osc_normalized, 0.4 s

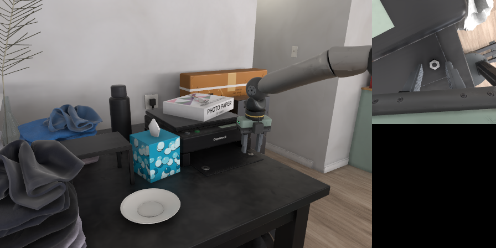R 218 -491 35, -2 -7 -100, -95 32 0, 42. Camera 877 173 414, -48 -82 -30, -86 50 0

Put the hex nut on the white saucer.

[0.003, -0.002, -0.087, -0.001, -0.001, -0.014, 0.23]
